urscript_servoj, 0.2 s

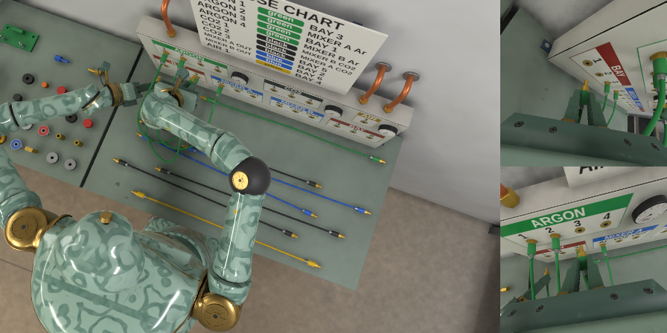R joints 124 -1 -110 85 -129 83 -113, 594 62 1033, 64 0 -77, 1 -100 0, 15. L joints 93 62 -101 110 -132 22 -98, 591 203 917, 65 -53 -55, 0 -71 70, 15. Torso joints 266. Base. Camera 277 -242 2072, 15 5 -99, 35 -94 0
servoj([2.1718, -0.0220, -1.9161, 1.4767, -2.2502, 1.4428, -1.9704]) # right
rq_move(221) # right
servoj([1.6182, 1.0849, -1.7702, 1.9172, -2.3050, 0.3910, -1.7166]) # left
rq_move(221) # left
set_torso([0.266])
set_base([0.000, 0.000, 0.0000])

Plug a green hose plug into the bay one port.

servoj([2.1496, -0.0325, -1.9235, 1.4358, -2.2544, 1.4214, -1.9829]) # right
rq_move(255) # right
servoj([1.6102, 1.0488, -1.7651, 1.8736, -2.3000, 0.3809, -1.7131]) # left
rq_move(255) # left
set_base([0.000, 0.000, -0.0001])
